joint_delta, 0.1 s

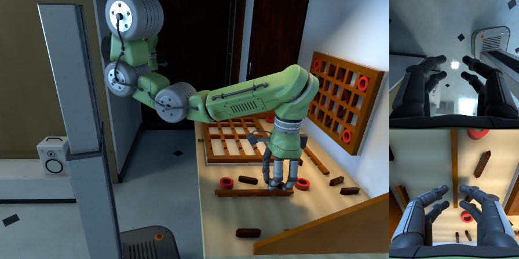R joints 43 -15 75 52 119 148 2, 383 -483 49, -1 0 -100, 27 96 0, 20, tips 19 -18 147, 18 18 146, -18 19 147, -18 -18 147. L joints 67 -43 83 77 69 -158 82, 205 480 57, 1 0 -100, -18 -98 0, 30, tips 18 23 147, 18 -23 147, -18 -23 147, -18 23 147. Torso joints 842. Base. Camera 20 -927 445, 27 86 -43, 96 -29 1

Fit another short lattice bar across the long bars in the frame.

R499501488507506492507499i500500501m500500500r500500500 L500500500500500500500499t500500500i500500500m500500500r500500500
